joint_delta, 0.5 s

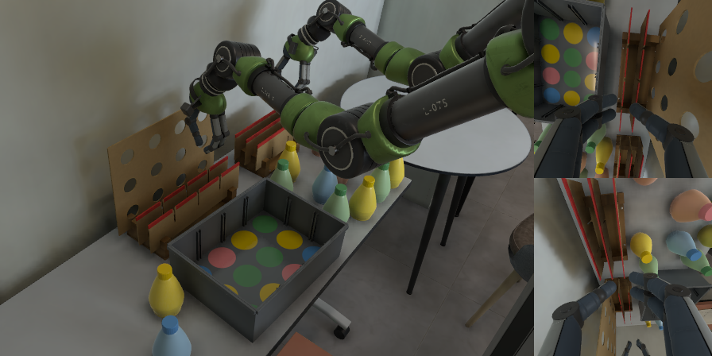R joints 26 26 73 -149 65 -14, 650 -388 255, 5 36 -93, -99 14 0, 17, tips 0 -18 145, 12 17 147, -12 17 147. L joints -26 36 59 -17 -58 -160, 689 -33 258, 1 8 -100, 99 -14 0, 17, tips 0 18 145, 12 -16 146, -12 -16 146. Torso joints 777. Base. Camera 170 751 898, 32 -72 -62, -88 -47 8

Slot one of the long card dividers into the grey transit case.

R500500494501494497501t500500500i500500500m500500500 L500501492499507502501t500500500i500499500m500499500 T448 B500500500
